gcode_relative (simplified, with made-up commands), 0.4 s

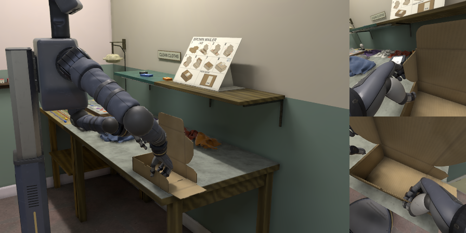R 378 -160 42, -38 27 -88, 92 22 -33, 0, tips 15 37 123, 20 49 124, 5 51 122, -11 54 119, -27 51 109. L 413 32 124, 59 -16 -80, -59 -76 -29, 48, tips 15 -16 125, 21 -80 125, 4 -78 125, -12 -78 122, -28 -80 109. Base. Camera -126 -1492 651, 40 89 -24, 91 -41 0

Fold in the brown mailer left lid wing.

T2 G91 G1 X7.8 Y-4.4 Z8.4 A4.2 B-2.4 C-21.2 S45.9
T2 M100 (index) -0.6 1.0 0.1
